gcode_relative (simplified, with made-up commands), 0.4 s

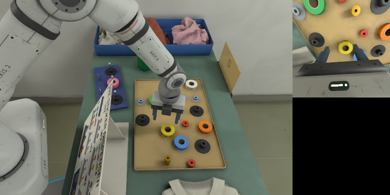R 598 25 65, 0 1 -100, 86 -51 -1, 73. Base. Camera 365 -398 720, 22 62 -75, 95 -32 1

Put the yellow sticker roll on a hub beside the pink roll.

G91 G1 X2.7 Y-16.7 Z-18.6 A-0.2 B0.0 C0.3 S72.7
